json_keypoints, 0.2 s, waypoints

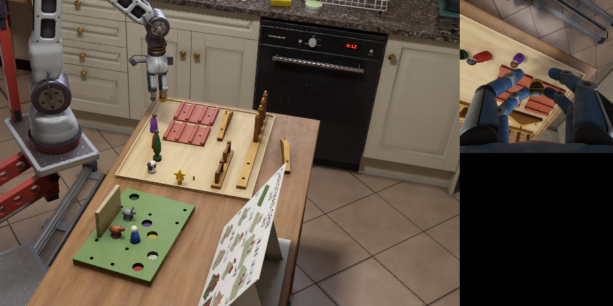R 626 -95 130, 1 0 -100, 33 94 0, 39, tips 18 -28 147, 18 27 147, -18 20 146, -18 -19 146. Base. Camera -266 -1791 1253, 47 66 -58, 83 -55 5
{"arm": {"points": [625.2, -95.2, 250.3, 616.2, -123.1, 130.2, 635.8, -66.9, 130.4], "thumb": [18.4, -28.0, 147.1], "index": [18.4, 27.5, 146.6], "middle": [-18.4, 20.1, 145.7], "ring": [-18.4, -19.2, 145.5]}, "base": [0.0, 0.0, 0.000]}

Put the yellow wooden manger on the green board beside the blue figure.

{"arm": {"points": [601.3, -155.4, 277.8, 582.4, -178.6, 157.8, 619.8, -132.0, 157.8], "thumb": [18.4, -28.4, 147.1], "index": [18.4, 27.9, 146.5], "middle": [-18.4, 14.8, 144.3], "ring": [-18.4, -13.7, 143.7]}, "base": [-0.1, -0.1, 0.000]}
